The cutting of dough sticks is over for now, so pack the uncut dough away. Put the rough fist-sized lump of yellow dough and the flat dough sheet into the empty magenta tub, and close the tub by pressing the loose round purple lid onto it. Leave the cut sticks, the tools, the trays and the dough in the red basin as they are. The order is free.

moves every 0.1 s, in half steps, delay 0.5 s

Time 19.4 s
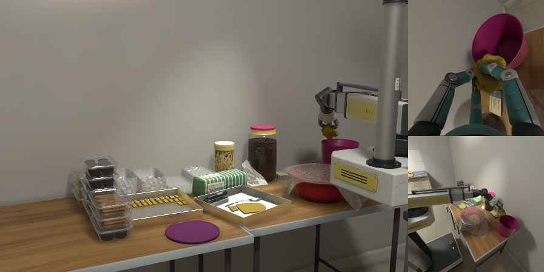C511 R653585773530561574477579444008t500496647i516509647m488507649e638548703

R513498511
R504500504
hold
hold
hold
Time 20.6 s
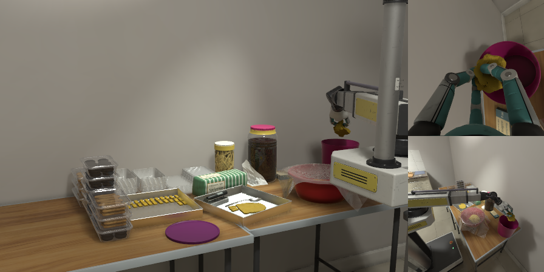C511 R668587784533564570474577442008t500496647i516509647m488507649e648548716

R502540504463504510500
R502536504463504510500m510494495
R502532504465504510500
R502526504465502510500
R500520504467502510500
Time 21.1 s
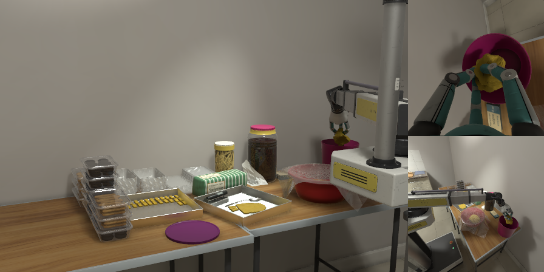C511 R668599784528583548467556424008t500496647i516508647m488507649e651548730

R500512504471502507500
R500506502477502507500
R502504502482502504500
R502504502488502503500
hold
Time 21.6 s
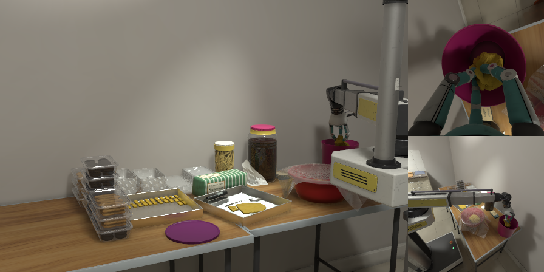C511 R668607785521595522462529412008t500496647i516508647m488507649e655548748

R500500500498500500500
hold
hold
hold
hold
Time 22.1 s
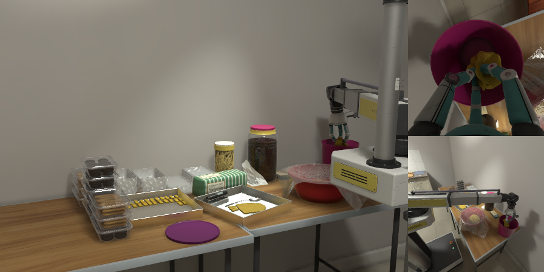C511 R668609785517598505459512409007t500496647i516508647m488507649e658548757

hold
R500508500e500508500
R500522500e500522500
R500538500e502536500
R500550500e504544502
R500560500e504546502
R500558500e504546502
R500558500e502546502
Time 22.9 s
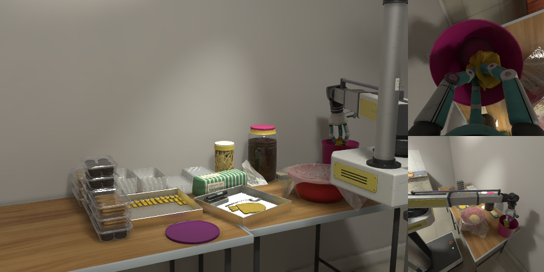C511 R668610785517598505459511409007t500496647i516508647m488507649e657550757

R500558498e502546500
R500556500e500544500
R500554500e500546500
R500548500e498546500
R500532500e498534498
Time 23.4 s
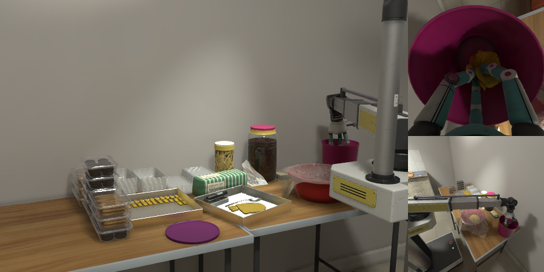C511 R668622785516599504459511409007t500496647i516508647m488507649e658562757

R500514500e498514500
hold
hold
hold
Rt500504498
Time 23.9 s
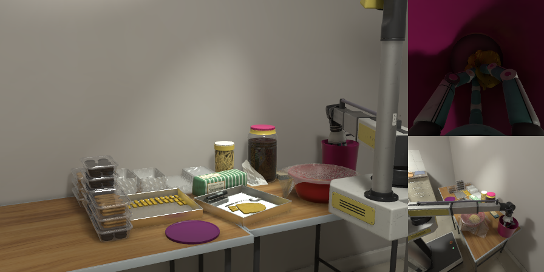C511 R668634785517599505459511409007t500497647i516508647m488507649e658574757

Rt500498499i498500498m505497496
Rt500484501i506504500m494503498
Rt500474500i512508500m484509498
Rt500474500i514509500m483511498
Rt500482499i510506500
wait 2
